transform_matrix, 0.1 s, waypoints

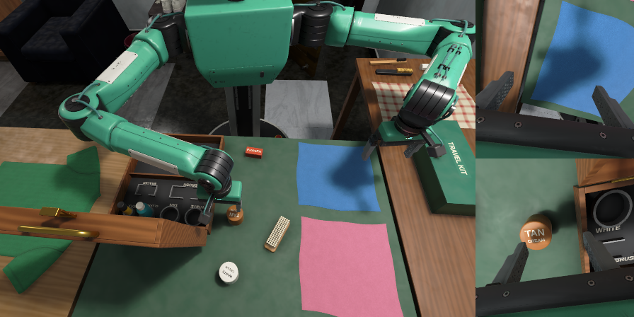R 612 -77 82, 0 -1 -100, -13 -99 1, 76. L 512 395 151, -1 0 -100, 0 -100 0, 110. Base. Camera 908 -3 767, -56 -3 -83, 3 100 -6
right matrix: 0.991 -0.134 -0.004 0.612 -0.134 -0.991 -0.007 -0.077 -0.003 0.008 -1.000 0.082; gripper: 0.076
left matrix: 1.000 -0.001 -0.009 0.512 -0.001 -1.000 -0.001 0.395 -0.009 0.001 -1.000 0.151; gripper: 0.110
base: 0.000 0.000 0.000

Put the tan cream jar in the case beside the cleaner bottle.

right matrix: 0.991 -0.133 0.003 0.616 -0.133 -0.991 -0.004 -0.045 0.004 0.004 -1.000 0.064
left matrix: 1.000 0.000 -0.001 0.512 0.000 -1.000 0.000 0.396 -0.001 0.000 -1.000 0.151
